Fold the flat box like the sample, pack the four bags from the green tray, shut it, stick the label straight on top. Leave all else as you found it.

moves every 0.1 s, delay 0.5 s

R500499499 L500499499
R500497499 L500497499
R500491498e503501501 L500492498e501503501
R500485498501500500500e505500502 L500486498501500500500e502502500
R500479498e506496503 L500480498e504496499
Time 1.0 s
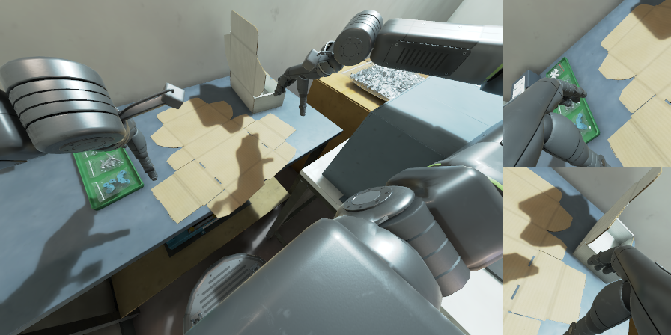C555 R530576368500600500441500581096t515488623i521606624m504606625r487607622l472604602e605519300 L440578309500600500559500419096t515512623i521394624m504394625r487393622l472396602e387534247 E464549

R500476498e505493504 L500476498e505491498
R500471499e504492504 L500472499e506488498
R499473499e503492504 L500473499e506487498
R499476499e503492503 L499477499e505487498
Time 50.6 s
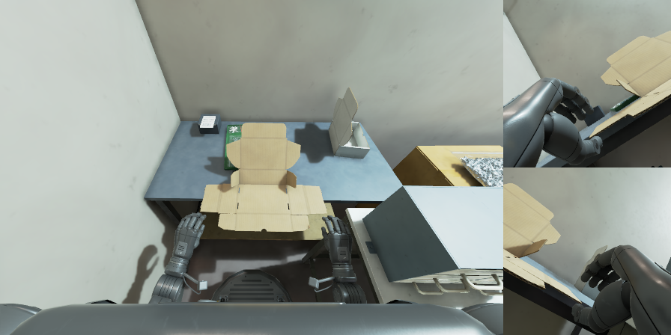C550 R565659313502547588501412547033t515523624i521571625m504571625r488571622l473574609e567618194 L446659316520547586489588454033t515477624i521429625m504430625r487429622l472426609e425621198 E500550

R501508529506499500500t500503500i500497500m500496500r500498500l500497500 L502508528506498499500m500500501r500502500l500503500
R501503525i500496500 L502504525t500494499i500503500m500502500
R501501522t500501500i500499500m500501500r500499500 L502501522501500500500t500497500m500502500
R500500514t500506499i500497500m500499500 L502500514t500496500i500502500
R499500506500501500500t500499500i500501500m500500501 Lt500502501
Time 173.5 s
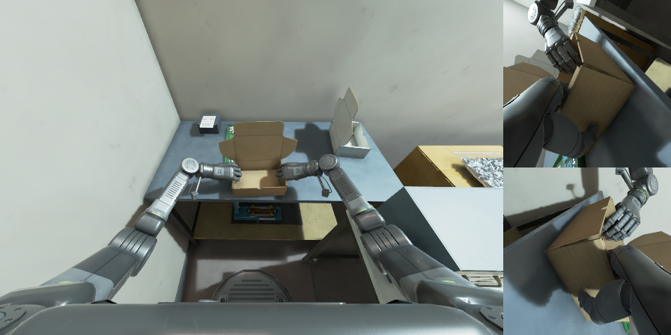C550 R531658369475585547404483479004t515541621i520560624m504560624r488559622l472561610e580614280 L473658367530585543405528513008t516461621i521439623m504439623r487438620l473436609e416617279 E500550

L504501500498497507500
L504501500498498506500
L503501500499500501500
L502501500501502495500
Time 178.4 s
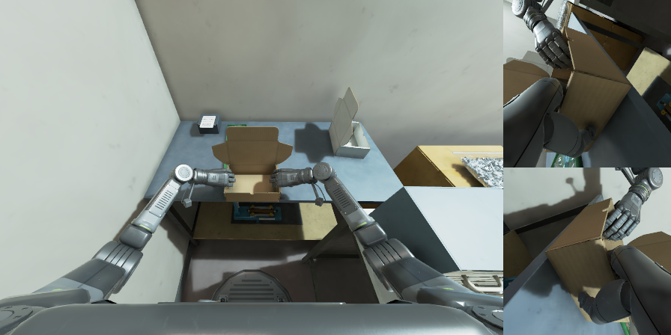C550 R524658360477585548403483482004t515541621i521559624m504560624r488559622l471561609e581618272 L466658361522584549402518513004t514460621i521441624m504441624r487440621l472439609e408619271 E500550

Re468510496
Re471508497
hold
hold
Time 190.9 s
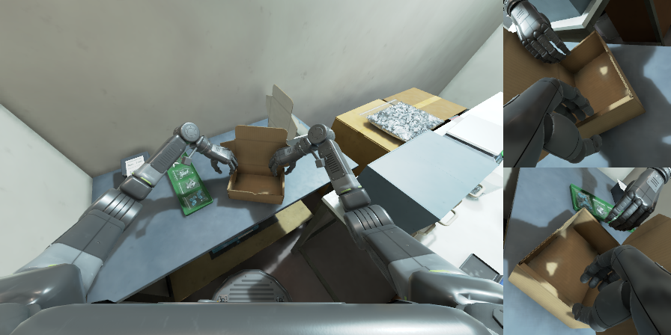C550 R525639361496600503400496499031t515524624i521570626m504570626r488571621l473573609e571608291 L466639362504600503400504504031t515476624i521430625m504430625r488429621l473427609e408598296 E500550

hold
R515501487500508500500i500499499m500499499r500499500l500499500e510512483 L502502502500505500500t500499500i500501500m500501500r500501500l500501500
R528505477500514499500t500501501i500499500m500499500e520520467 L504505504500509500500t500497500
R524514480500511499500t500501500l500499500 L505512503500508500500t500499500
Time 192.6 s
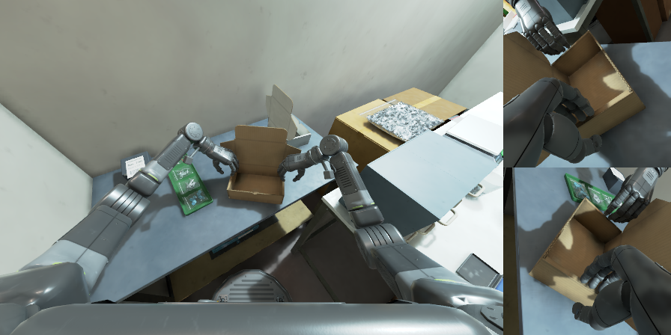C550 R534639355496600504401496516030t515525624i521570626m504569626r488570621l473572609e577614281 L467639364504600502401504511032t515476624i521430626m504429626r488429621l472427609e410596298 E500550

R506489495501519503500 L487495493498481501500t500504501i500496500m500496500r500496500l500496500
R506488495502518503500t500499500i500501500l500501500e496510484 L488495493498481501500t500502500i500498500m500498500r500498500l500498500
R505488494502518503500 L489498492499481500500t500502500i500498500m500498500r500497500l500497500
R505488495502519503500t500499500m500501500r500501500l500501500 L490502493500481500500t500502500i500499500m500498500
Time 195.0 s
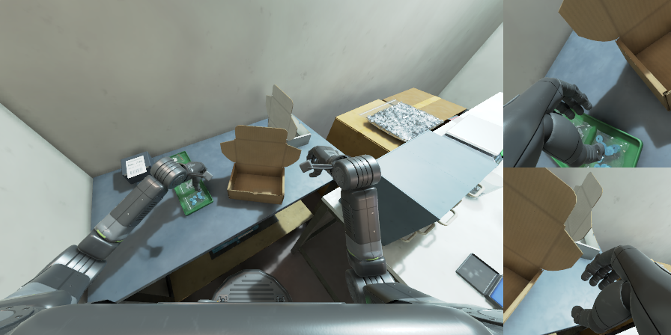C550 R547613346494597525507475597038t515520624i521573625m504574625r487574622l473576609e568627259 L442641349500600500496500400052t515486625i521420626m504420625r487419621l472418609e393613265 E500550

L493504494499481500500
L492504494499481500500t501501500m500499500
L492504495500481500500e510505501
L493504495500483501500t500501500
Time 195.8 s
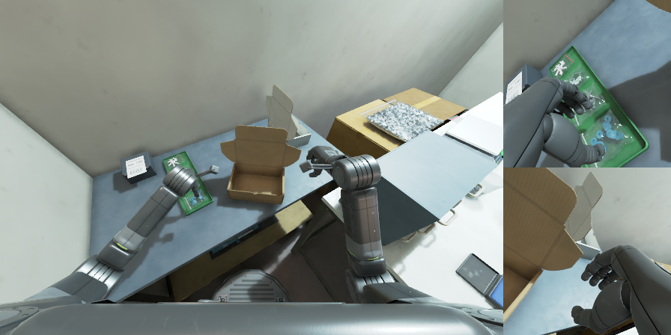C550 R547613346494597525506476597038t515520624i521573625m504574625r487574622l473576609e568627259 L435645345501600500550500413054t515488625i521419626m504418625r487418621l473416609e402620262 E500550

hold
L500506500
L500519500
L500527500500501500500
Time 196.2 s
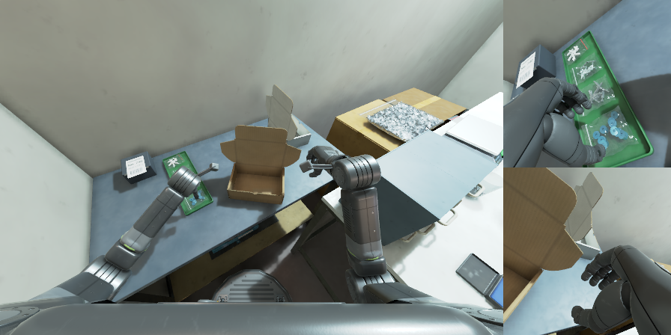C550 R547613346494597525506475597038t515520624i521573625m504574625r487574622l473576609e568627259 L434646344500600500561500421055t515488625i521419626m504418625r487418621l473416609e404620263 E500550

L500525500
L500519499
L500515499
L500510499
L501504500
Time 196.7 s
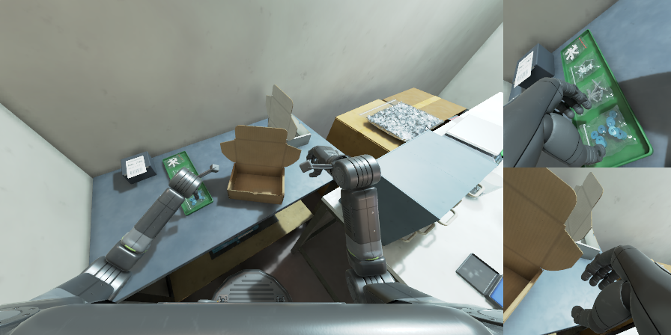C550 R547613346494597525506475597038t515520624i521573625m504574625r487574622l473576609e568627259 L434651344500600500561500421055t515488625i521419626m504418625r487418621l473416609e404621260 E500550

hold
L500500500
Lt500495500i500505500m500505500r500505500l500505500
hold
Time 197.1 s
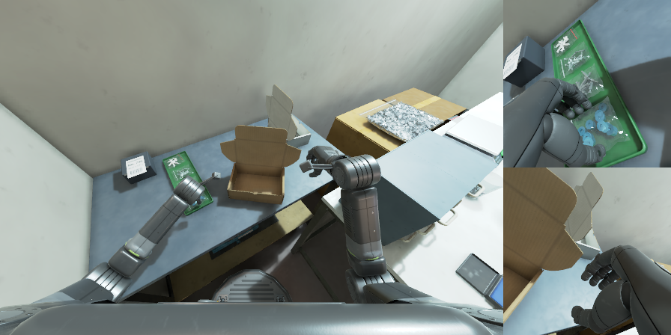C550 R547613346494597525506475597038t515520624i521573625m504574625r487574622l473576609e568627259 L434659344500600500560500420055t515488625i521419626m504418625r487418621l473416609e405622258 E500550

Li500505500m500505500r500505500l500505500
Lt500495500i500505500m500505500r500505500l500505500
Li500506500m500505500r500505500l500505500
Lt500496500i500506500m500505500r500505500l500505500
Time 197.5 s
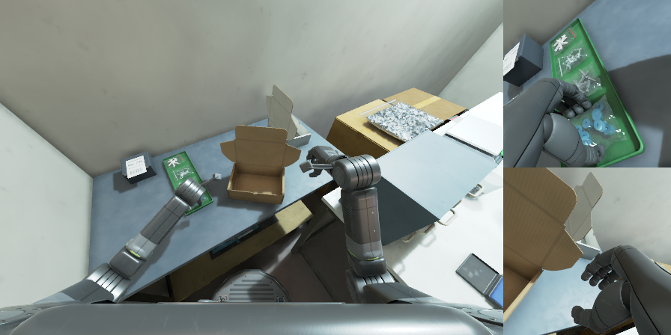C550 R547613346494597525506475597038t515520624i521573625m504574625r487574622l473576609e568627259 L434660344500600500560500420053t515488625i521419626m504419625r487419621l473417609e405623258 E500550

Lt500495500i500506500m500505500r500505500l500505500
Lt500494500i500506500m500505500r500505500l500505500
Li500507500m500505500r500505500l500505500
Lt500493500i500507500m500505500r500505500l500505500
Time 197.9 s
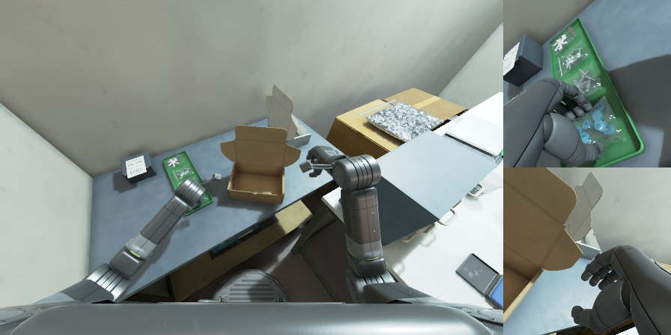C550 R547613346494597525506475597038t515520624i521573625m504574625r487574622l473576609e568627259 L434660344500600500560500420043t515483625i521426626m504425625r487426621l473424609e405623258 E500550

Lt500492499i500508499m500505499r500505500l500505500
Lt500491499i500508499m500506500r500505500l500505500
Lt500492499i500508499m500505500r500505500l500505500
Lt500492499m500505500r500505500l500505500
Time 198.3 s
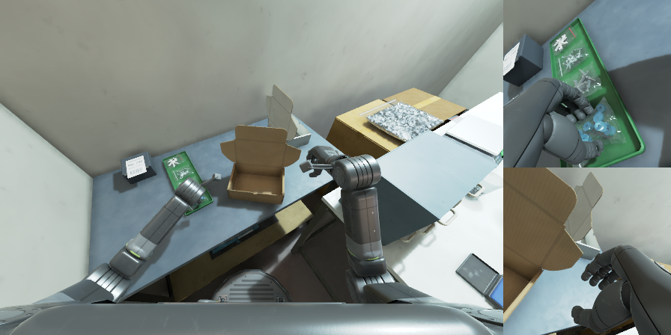C550 R547613346494597525506475597038t515520624i521573625m504574625r487574622l473576609e568627259 L434660344500600500560500420035t515481625i521432626m504431625r487431622l473430609e405623258 E500550

Li500507500m500506500r500506500l500505500
Lt500493500i500506500m500506500r500506500l500505500
Lt500493500i500507500m500506500r500506500l500505500
Lt500492499i500509498m500506499r500507499l500505500
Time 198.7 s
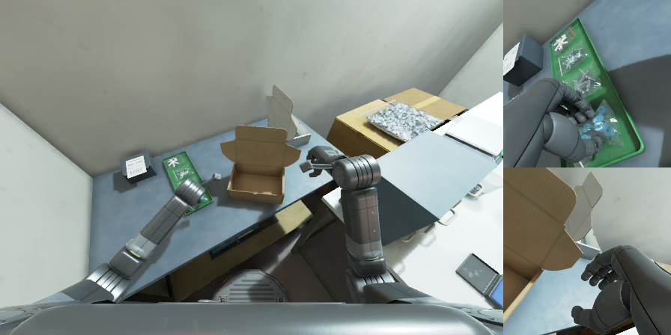C550 R547613346494597525506475597038t515520624i521573625m504574625r487574622l473576609e568627259 L434660344500600500560500420023t515476625i521439626m504436626r487436622l472437609e405623258 E500550

Lt500496499i500509498m500507499r500507499l500505500
Li499508498m500506499r500507499l500505500
Lm500506500r501506500l500505500
Lm500506499r501505500
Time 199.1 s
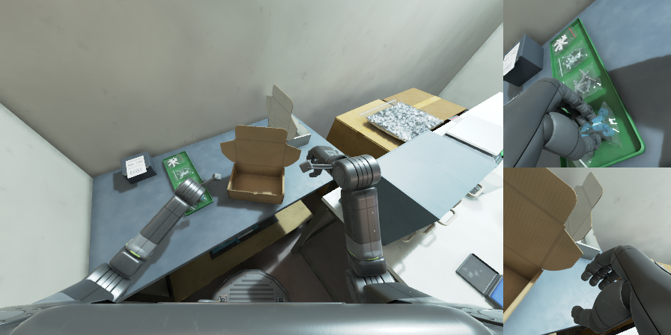C550 R547613346494597525506475597038t515520624i521573625m504574625r487574622l473576609e568627259 L434660344500600500560500420015t515473625i521444627m504442626r487442622l472443609e405623258 E500550

Lt501494499i500502499m500501499l501502500
Lt501488497i500505498m500501498
Lt502482495i499508497m501502498
Lt502480494i499510496m501504498
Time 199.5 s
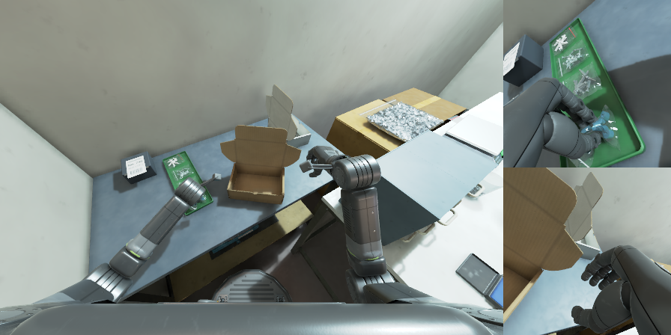C550 R547613346494597525506475597038t515520624i521573625m504574625r487574622l473576609e568627259 L434660344500600500560500420008t514472625i521450626m504448626r487450622l472449609e405623258 E500550

L500495500t502483495
L500486500
L501475499
L502465497e496495510
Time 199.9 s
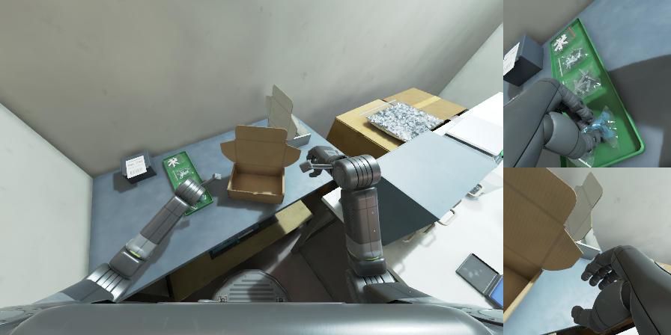C550 R547613346494597525506475597038t515520624i521573625m504574625r487574622l473576609e568627259 L434660344500600500560500420004t515469624i522450625m504450625r488452622l473451609e405623258 E500550

L504458495e496494513
L505453494e499493516
L504462495
L502480497
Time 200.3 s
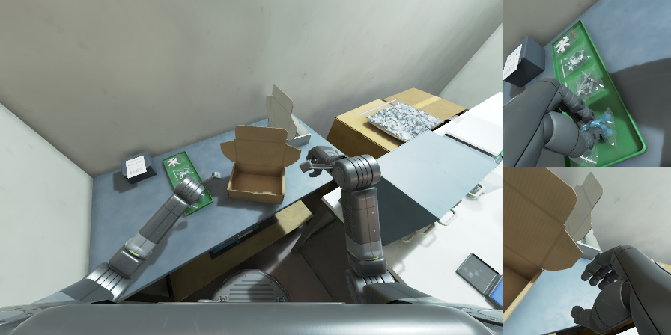C550 R547613346494597525506476597038t515520624i521573625m504574625r487574622l473576609e568627259 L434655344500600500560500420001t515467624i523450625m505450625r488452622l473451609e405622259 E500550

L501495499
hold
hold
hold
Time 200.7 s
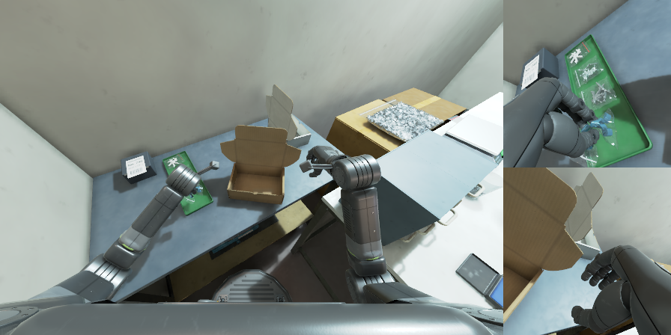C550 R547613346494597525506475597038t515520624i521573625m504574625r487574622l473576609e568627259 L435638342500600501560501420001t515466624i523450625m505450625r488452622l473451609e404620265 E500550

hold
hold
hold
hold
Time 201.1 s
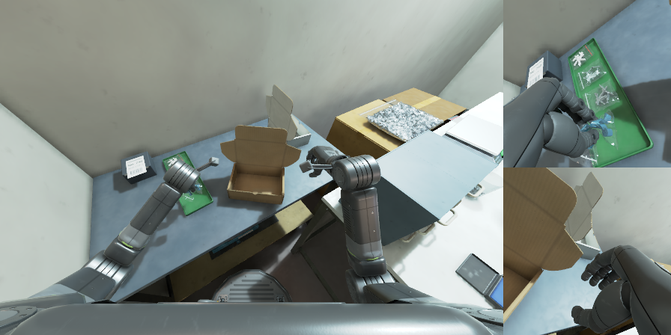C550 R547613346494597525506476597038t515520624i521573625m504574625r487574622l473576609e568627259 L436637341500600500560500420001t514466624i523451625m505450625r488452622l473451609e404620265 E500550

hold
hold
hold
hold
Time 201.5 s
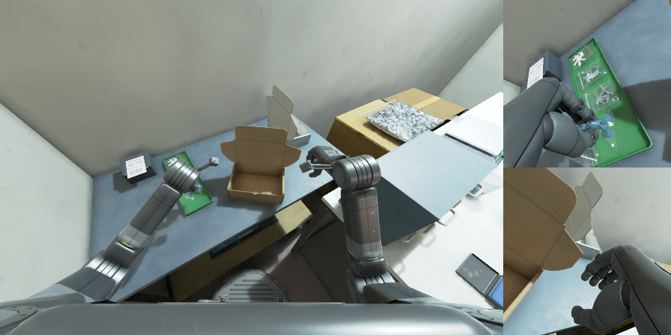C550 R547613346494597525506476597038t515520624i521573625m504574625r487574622l473576609e568627259 L436637342500600500560500420001t514466624i523451625m505450625r488452622l473451609e404620265 E500550

hold
hold
hold
hold
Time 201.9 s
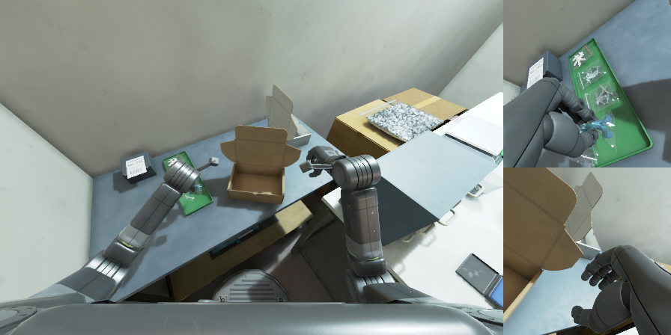C550 R547613346494597525506476597038t515520624i521573625m504574625r487574622l473576609e568627259 L436637342500600500560500420001t514466624i523451625m505450625r488452622l473451609e404620265 E500550

hold
hold
hold
hold
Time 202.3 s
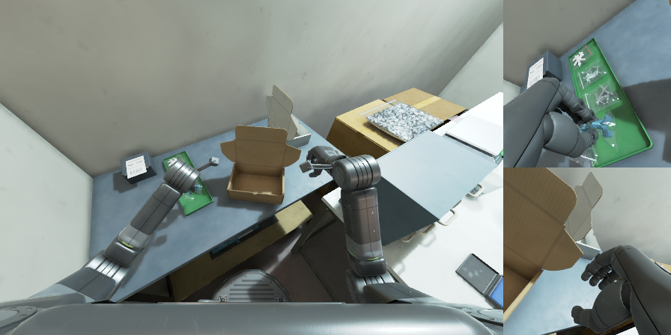C550 R547613346494597525506476597038t515520624i521573625m504574625r487574622l473576609e568627259 L436637342500600500560500420001t514466624i523451625m505450625r488452622l473451609e404620265 E500550

hold
hold
hold
hold
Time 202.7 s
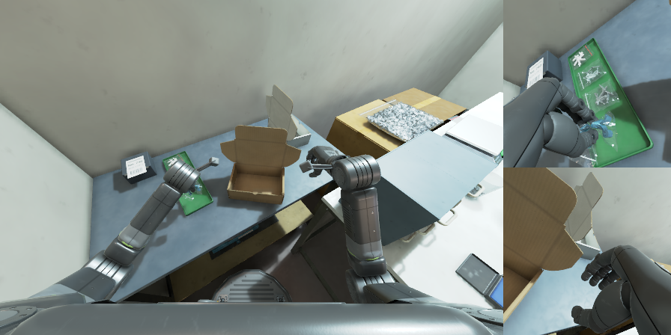C550 R547613346494597525506476597038t515520624i521573625m504574625r487574622l473576609e568627259 L436637342500600500560500420001t514466624i523451625m505450625r488452622l473451609e404620265 E500550

hold
hold
hold
hold
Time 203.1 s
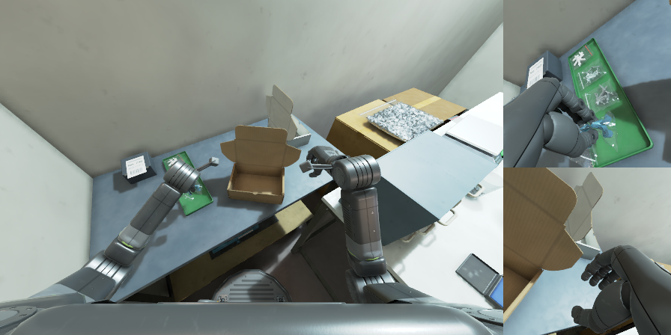C550 R547613346494597525506476597038t515520624i521573625m504574625r487574622l473576609e568627259 L436637342500600500560500420001t514466624i523451625m505450625r488452622l473451609e404620265 E500550

hold
hold
hold
hold
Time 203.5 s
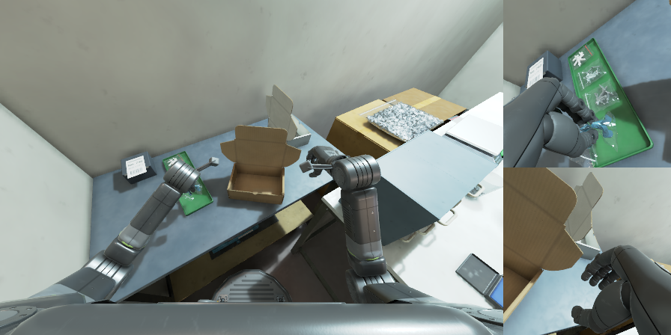C550 R547613346494597525506476597038t515520624i521573625m504574625r487574622l473576609e568627259 L436637342500600500560500420001t514466624i523451625m505450625r488452622l473451609e404620265 E500550

L516498502501507498500
L531496505503514495500
L539495507504517494500
L539496507504518494500
L539497507504518495500
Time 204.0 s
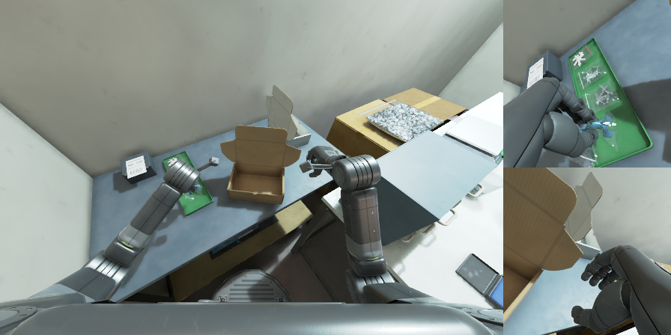C550 R547613346494597525506476597038t515520624i521573625m504574625r487574622l473576609e568627259 L436637342500600500560500420001t514466624i523451625m504450625r488452622l473451609e404620265 E500550

L538497507504517495500
L539497507504517494500e506499508
L539496508504518493500
L538496508504518494500
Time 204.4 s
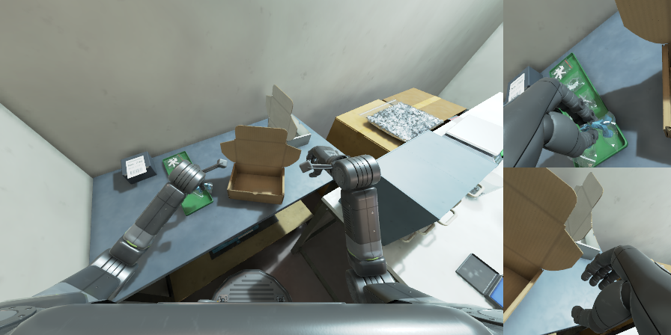C550 R547613346494597525506475597038t515520624i521573625m504574625r487574622l473576609e568627259 L448636344507600504544500410001t514466624i523451625m504450625r488452622l473451609e406620266 E500550

L538496507504518494500
L538496507504517494500
L538496507503517494500
L538496507504517494500
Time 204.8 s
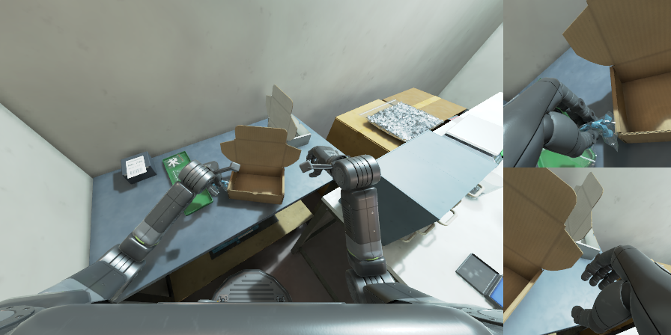C550 R547613346494597525506476597038t515520624i521573625m504574625r487574622l473576609e568627259 L467635348517598506517504401001t514466624i523451625m504450625r488452622l473451609e410620270 E500550

L538497508504518494500
R500499499 L538497508504518494500
L538496508504517494500
L536497507504516494500
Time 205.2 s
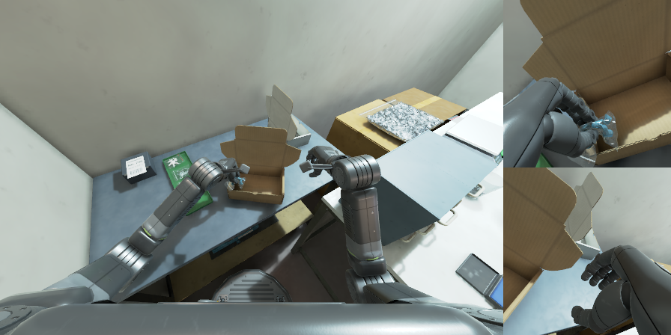C550 R547613346494597525506475597038t515520624i521573625m504574625r487574622l473576609e568627259 L483633351526596506492508401001t514466624i523451625m504450625r488452622l473451609e415620274 E500550

L534501507503516494500
L526514505503512496500
L515529503502507498500
L505541500
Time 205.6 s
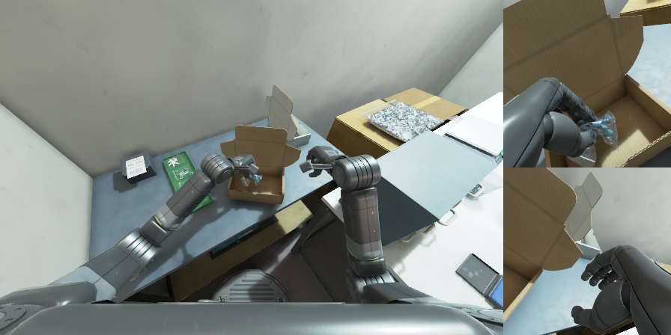C550 R547613346494597525506475597038t515520624i521573625m504574625r487574622l473576609e568627259 L500632354535594503468515406001t514466624i523451625m505450625r488452622l473451609e420618280 E500550

L500545499500501499500
L499540498
L499530499i497508497
L499516499t502493498i498501499m499497500r499494500l498494501
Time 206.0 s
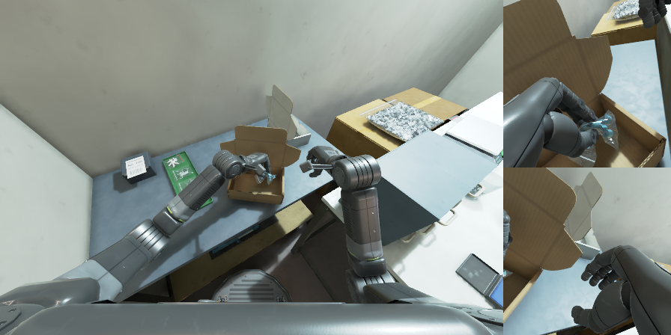C550 R547613346494597525506476597038t515520624i521573625m504574625r487574622l473576609e568627259 L511638357540592500453521414001t514466624i523451625m505450625r488452622l473451609e424617283 E500550

Lt501505500i499487501m499485501r499485501l498484501
Lt501514500i500479500m500482500r499477500l499477501
Lt501515501i500479500r500482500l501483500
Li500485499m500489500r501492499l501491499
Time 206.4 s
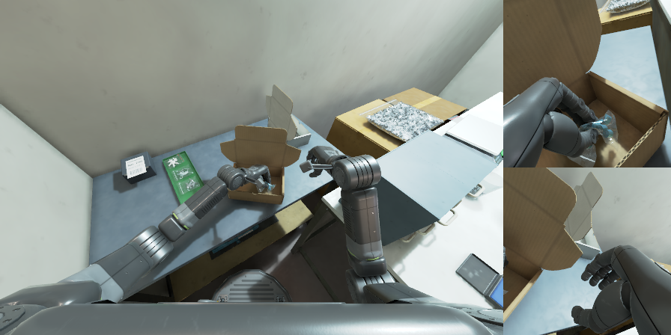C550 R547613346494597525506476597038t515520624i521573625m504574625r487574622l473576609e568627259 L511655357541591499452521415001t514466624i522450626m504450625r488452622l473451609e426619280 E500550

Lt500504500i500494499m500493500r501494499l501494499
Ll501495499
hold
L500499499
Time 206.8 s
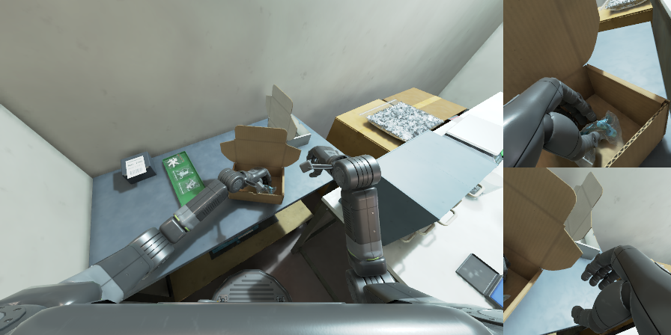C550 R547613346494597525506476597038t515520624i521573625m504574625r487574622l473576609e568627259 L511656357541591500452521415024t515474624i521436626m504434625r487434623l471433611e426620279 E500550

hold
hold
hold
hold
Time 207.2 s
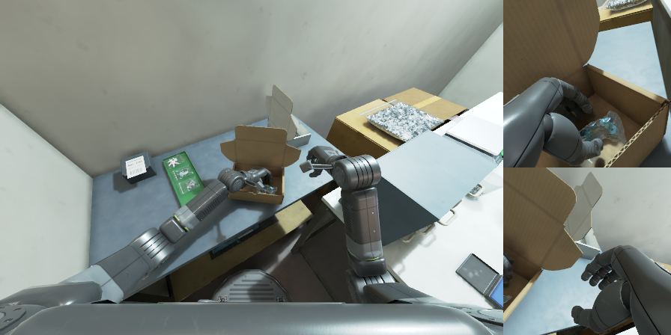C550 R547613346494597525506476597038t515520624i521573625m504574625r487574622l473576609e568627259 L511656357541591500453521414040t515480624i521426625m504426625r488426621l473424609e426620279 E500550

L499499499
hold
hold
hold
hold
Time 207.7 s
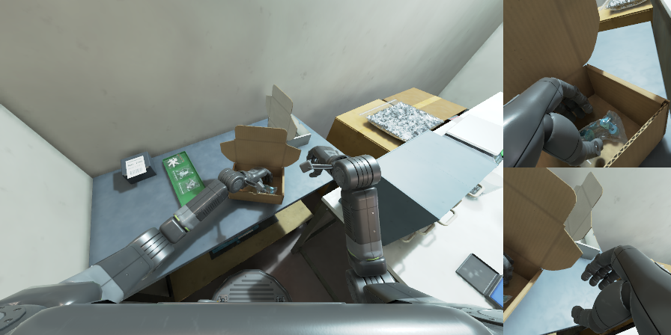C550 R547613346494597525506476597038t515520624i521573625m504574625r487574622l473576609e568627259 L511656357541591500453521414040t515480624i521426625m504426625r488425621l473423609e426620279 E500550

hold
hold
hold
L500477499t500502500i500498500m500498500r500498500l500498500
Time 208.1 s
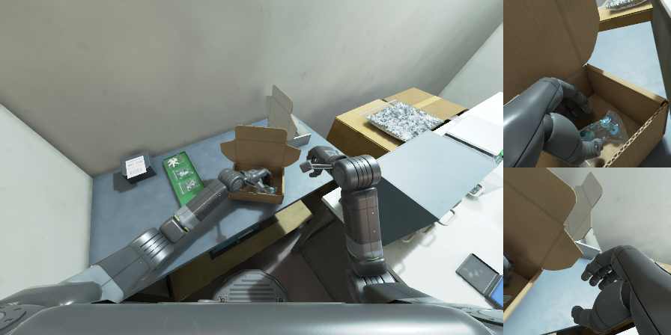C550 R547613346494597525506476597038t515520624i521573625m504574625r487574622l473576609e568627259 L511656356541591499453521414040t515480624i521426625m504426625r488425621l473423609e426620279 E500550

L499455499t500503500i500497500m500497500r500497500l500497500
L493449500500497501500t500503500r500497500l500497500
L483462500499494502500t500503500i500498500m500498500r500498500l500498500e489494506
L469479501498489503500
L457495502497485505500i500499500m500499500r500499500l500499500
L450503502496483506500i500499500m500499500r500499500l500499500
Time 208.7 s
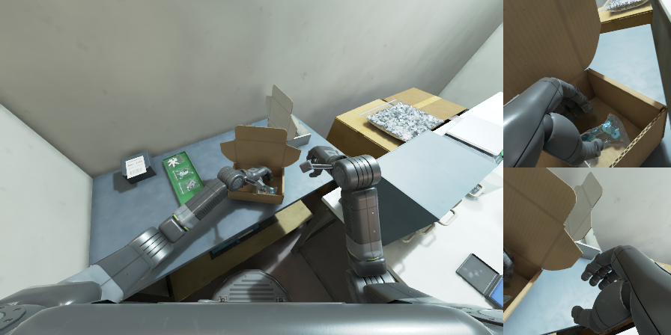C550 R547613346494597525506476597038t515520624i521573625m504574625r487574622l473576609e568627259 L511647356541591500453521414043t515482624i521424625m504424625r488424621l473422609e425619281 E500550

L449504502496482506500t500501500i500499500m500499500r500498500l500498500
L449505502496482507500i500499500m500499500l500499500
L449505502496482507500t500501500i500499500m500499500l500499500
L450505503496482506500i500499500
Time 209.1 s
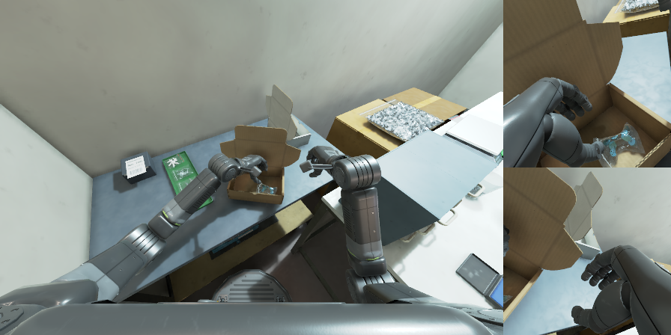C550 R547613346494597525506476597038t515520624i521573625m504574625r487574622l473576609e568627259 L499637357537593503465517408047t515484624i521422625m504422625r488422621l472420609e419618280 E500550

L450505503496482506500t500501500i500498500m500499500r500499500l500499500
L450505502496482507500i500499500e485496495
L449505503496482507500t500502500i500499500m500499500r500499500l500499500
L449504503496482507500m500499500r500499500l500499500
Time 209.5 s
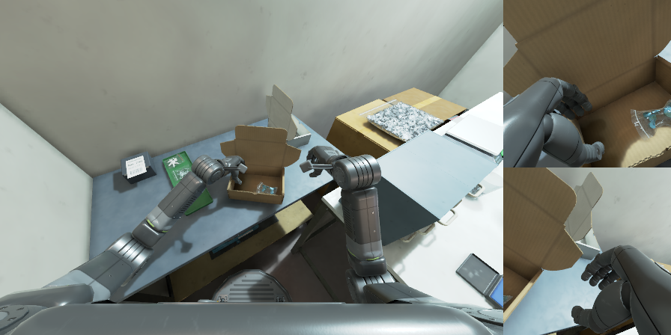C550 R547613346494597525506476597038t515520624i521573625m504574625r487574622l473576609e568627259 L478640359527596506489509401049t515485624i521421625m504421625r488420621l472418609e412619275 E500550

L450505503496482507500i500499500m500498500r500499500l500499500
L450505503496482507500m500499500l500499500
L450505503496482506500t500501500i500498500m500499500r500499500l500499500
L450504503496482506500r500499500
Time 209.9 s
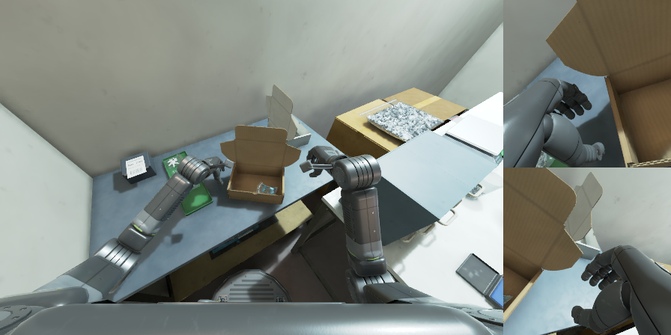C550 R547613346494597525506475597038t515520624i521573625m504574625r487574622l473576609e568627259 L456642360516598506515504401051t515486624i521420625m504420625r488419621l472418609e406617272 E500550

L453504503496483506500
L470502502498489505500
L489500500
hold
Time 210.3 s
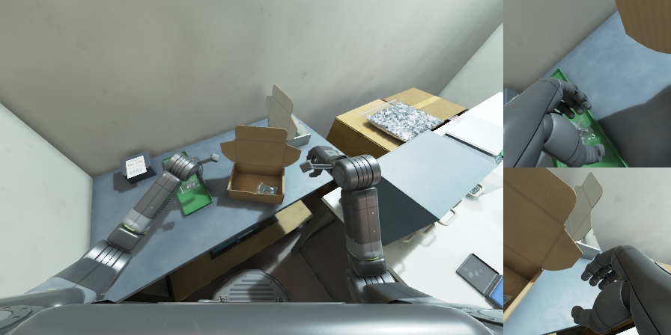C550 R547613346494597525506476597038t515520624i521573625m504574625r487574622l473576609e568627259 L435645361506600503540500408054t515487624i521419625m504419625r487419621l472416609e402616271 E500550

L501499499500500500500
hold
L501506500
L501518500e500502497
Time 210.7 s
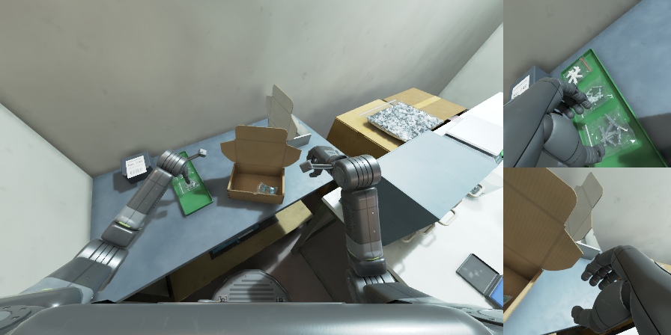C550 R547613346494597525506476597038t515520624i521573625m504574625r487574622l473576609e569627259 L421646362500600500554500416055t515488624i521418625m504418625r487418621l472416609e401615271 E500550

L501526499
L501525499
L501519499
L500515499
L500509499
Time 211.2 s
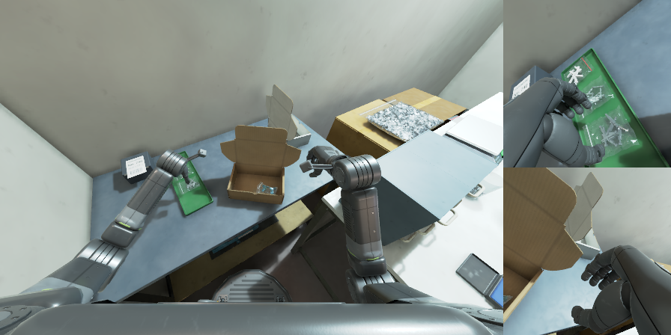C550 R547613346494597525506476597038t515520624i521573625m504574625r487574622l473576609e569627259 L422648362500600500554500416055t515488624i521418625m504418625r487418621l472416609e401615271 E500550

hold
hold
L500500499t501497500i500503500m500503500r500503500l500502500
Lt501495500i500505500m500505500r500505500l500504500
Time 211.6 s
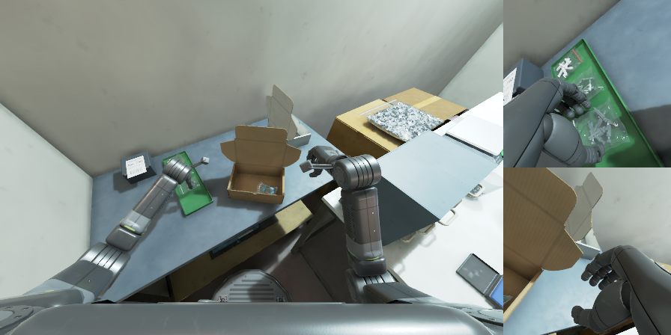C550 R547613346494597525506476597038t515520624i521573625m504574625r487574622l473576609e569627259 L422658362500600500554500416055t515488624i521418625m504418625r487418621l472416609e402617269 E500550

Lt500495500i500505500m500505500l500504500
Lt500496500i500505500m500505500r500505500l500504500
Lt500496500i500505500m500505500r500505500l500504500
Lt500496500m500505500r500505500l500504500
Lt500496500i500504500m500505500r500505500l500504500
